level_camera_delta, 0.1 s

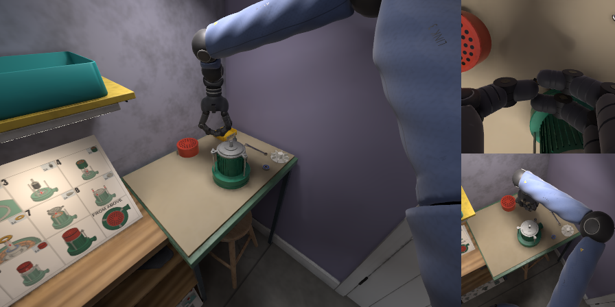R -63 404 686, 0 100 -1, 100 0 -2, 0, tips 0 -11 160, 15 8 159, -15 2 158. Base. Head -8 36. Camera 535, 0 60 80, 100 0 0

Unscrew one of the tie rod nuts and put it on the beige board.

R485550514502549500500t500509494i500497501m500499499 E500500
